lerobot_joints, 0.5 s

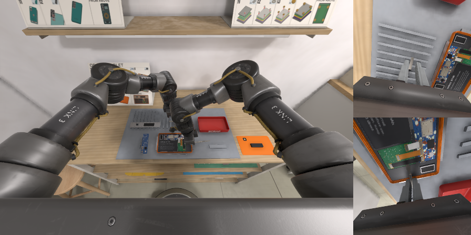R joints 89 -4 -124 95 -72 -1 -81, 437 -91 33, 0 -28 -96, 100 1 0, 5. L joints 87 -2 -117 60 -58 13 -113, 599 21 57, 2 -11 -99, -100 -1 -1, 17. Torso joints 777. Base. Head 0 52. Camera 125 0 665, 61 0 -79, 0 -100 0
{"right_j1.pos": 89.0, "right_j2.pos": -4.2, "right_j3.pos": -123.9, "right_j4.pos": 95.2, "right_j5.pos": -72.2, "right_j6.pos": -1.3, "right_j7.pos": -81.1, "right_grip.pos": 5, "left_j1.pos": 87.5, "left_j2.pos": -2.4, "left_j3.pos": -117.4, "left_j4.pos": 59.8, "left_j5.pos": -58.3, "left_j6.pos": 13.0, "left_j7.pos": -113.0, "left_grip.pos": 16, "t1.pos": 776.6, "forward.pos": 0.0, "left.pos": 0.0, "turn_left.pos": 0.0, "pan.pos": 0.0, "tilt.pos": 52.0}

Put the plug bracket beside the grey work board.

{"right_j1.pos": 89.2, "right_j2.pos": -7.7, "right_j3.pos": -126.6, "right_j4.pos": 104.3, "right_j5.pos": -74.6, "right_j6.pos": -16.3, "right_j7.pos": -68.7, "right_grip.pos": 0, "left_j1.pos": 88.1, "left_j2.pos": -2.3, "left_j3.pos": -117.2, "left_j4.pos": 60.1, "left_j5.pos": -58.9, "left_j6.pos": 13.5, "left_j7.pos": -112.9, "left_grip.pos": 16, "t1.pos": 776.5, "forward.pos": 0.0, "left.pos": 0.0, "turn_left.pos": 0.0, "pan.pos": 0.0, "tilt.pos": 52.0}
